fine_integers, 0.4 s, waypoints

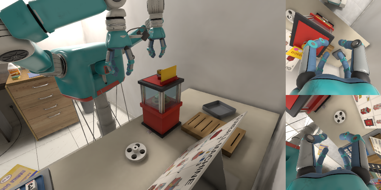R 440 -243 362, -1 0 -100, -23 -97 0, 45, tips 0 -30 123, 29 0 123, 0 29 123, -29 0 123. L 454 43 365, 1 0 -100, -85 52 0, 38, tips 0 26 123, 25 0 122, 0 -25 122, -25 0 122. Base. Camera 721 -598 484, -45 77 -45, 88 47 -7
44047,-24343,36247,31175,-3702,-182,4538,0,-2969,12288,2908,0,12289,0,2909,12289,-2908,0,12289,45434,4311,36495,-15318,27340,17,3753,0,2608,12264,2485,0,12248,0,-2485,12248,-2484,0,12249,0,0,0

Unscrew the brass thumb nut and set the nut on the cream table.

44178,-23477,36157,30923,5144,-180,4622,0,-2979,12371,2972,0,12352,0,2972,12352,-2972,0,12352,46238,3431,36494,-8519,30198,4,3966,0,2663,12282,2665,0,12286,0,-2665,12286,-2665,0,12286,0,0,0
